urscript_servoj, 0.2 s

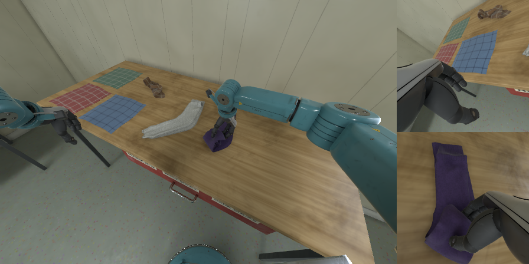R joints 84 24 -85 76 -110 90 -55, 565 -128 836, -14 46 -87, 26 -84 -48, 33, tips 15 23 124, 21 71 125, 4 71 125. L joints 97 75 -89 116 56 -71 65, 516 380 952, 0 0 -100, -95 -30 1, 50, tips 15 -14 124, 21 -79 125, 4 -79 125. Torso joints 260. Base. Head -5 48. Camera 165 -7 1313, 67 -6 -74, -9 -100 0
servoj([1.4704, 0.4135, -1.4764, 1.3199, -1.9204, 1.5746, -0.9631]) # right
rq_move(167) # right
set_thumb([0.015, 0.023, 0.124]) # right
set_index([0.021, 0.071, 0.125]) # right
set_middle([0.004, 0.071, 0.125]) # right
servoj([1.6904, 1.3143, -1.5525, 2.0321, 0.9786, -1.2365, 1.1270]) # left
rq_move(122) # left
set_thumb([0.015, -0.014, 0.124]) # left
set_index([0.021, -0.079, 0.125]) # left
set_middle([0.004, -0.079, 0.125]) # left
set_torso([0.260])
set_base([0.000, 0.000, 0.0000])
set_head([-0.0865, 0.8388])

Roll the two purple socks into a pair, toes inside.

servoj([1.4968, 0.3781, -1.5301, 1.3184, -1.9833, 1.6266, -0.9201]) # right
rq_move(155) # right
set_thumb([0.015, 0.020, 0.124]) # right
set_index([0.021, 0.073, 0.125]) # right
set_middle([0.004, 0.074, 0.125]) # right
set_base([0.000, 0.000, -0.0001])
